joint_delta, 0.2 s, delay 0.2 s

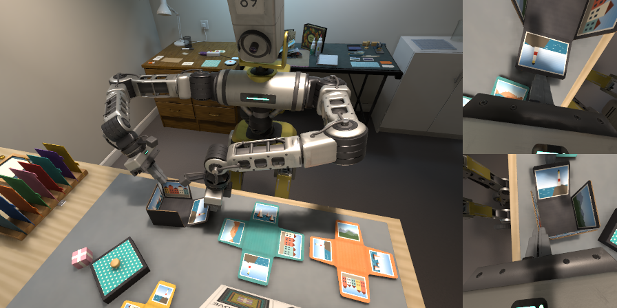R joints 103 81 -102 116 114 -71 -69, 377 -264 93, 7 47 -88, 98 15 16, 1. L joints 98 6 -101 89 98 -70 1, 414 -79 51, 3 -17 -99, -99 -16 0, 0. Torso joints 369. Base. Camera 771 114 634, -70 -24 -68, -26 96 -7

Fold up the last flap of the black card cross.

R498500499500503504495499 L526426526408540469481500 T501 B500500500
